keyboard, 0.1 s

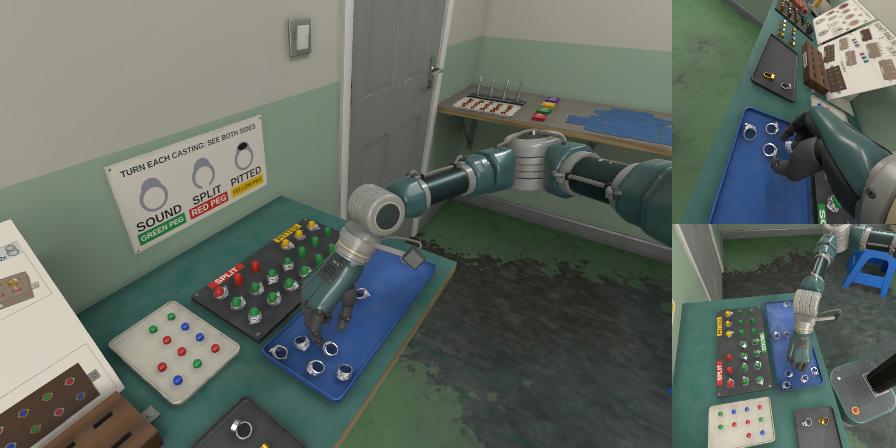R -3 499 427, 1 100 -1, -78 0 -63, 18, tips 15 24 125, 15 70 126, 6 43 74, -9 40 66, -21 39 59. Base. Camera 550, 1 55 84, 100 -1 0

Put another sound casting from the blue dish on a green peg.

> s1
